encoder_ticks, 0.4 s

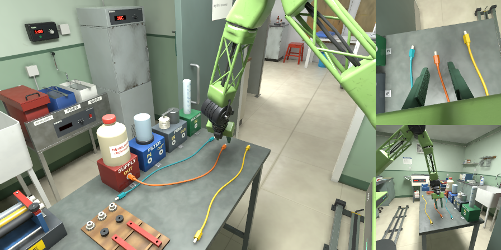R joints 1 42 124 103 -32 -26, 732 -139 74, 8 -51 -85, -99 -15 0, 42. Torso joints 717. Base. Camera 343 695 662, 50 -71 -49, -82 -57 -2
2063,2529,3458,3215,1688,1752,42,717,0,0,2048

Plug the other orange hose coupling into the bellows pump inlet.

2076,2567,3437,3205,1688,1781,38,717,0,0,2048
